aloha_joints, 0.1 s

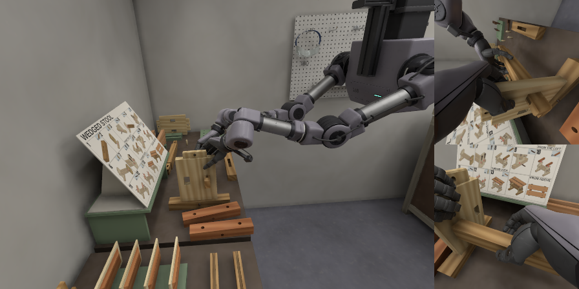R joints 51 -11 49 11 -56 19, 755 -75 940, 6 50 -87, 99 -10 1, 43, tips 15 16 124, 23 75 125, 5 74 125, -13 75 122, -34 75 109. L joints 55 -10 52 34 -70 -109, 765 60 992, 70 -8 -71, 14 99 3, 18, tips 15 -29 124, 22 -62 125, 5 -63 125, -12 -61 122, -31 -59 109. Torso joints 624. Base. Camera 819 839 1416, -12 -91 -40, -99 15 -5
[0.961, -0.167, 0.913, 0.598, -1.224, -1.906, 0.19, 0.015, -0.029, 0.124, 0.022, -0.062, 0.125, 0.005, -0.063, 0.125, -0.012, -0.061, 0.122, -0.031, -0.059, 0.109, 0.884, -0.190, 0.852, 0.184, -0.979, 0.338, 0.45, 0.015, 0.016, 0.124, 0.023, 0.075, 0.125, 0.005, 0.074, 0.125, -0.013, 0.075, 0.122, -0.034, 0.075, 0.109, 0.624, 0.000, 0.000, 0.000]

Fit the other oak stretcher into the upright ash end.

[0.961, -0.165, 0.915, 0.601, -1.223, -1.904, 0.04, 0.018, -0.056, 0.114, 0.021, -0.049, 0.120, 0.005, -0.056, 0.122, -0.011, -0.052, 0.118, -0.031, -0.059, 0.109, 0.885, -0.190, 0.849, 0.184, -0.978, 0.338, 0.46, 0.015, 0.017, 0.124, 0.023, 0.077, 0.125, 0.005, 0.077, 0.125, -0.014, 0.077, 0.122, -0.035, 0.077, 0.109, 0.624, 0.000, 0.000, 0.000]
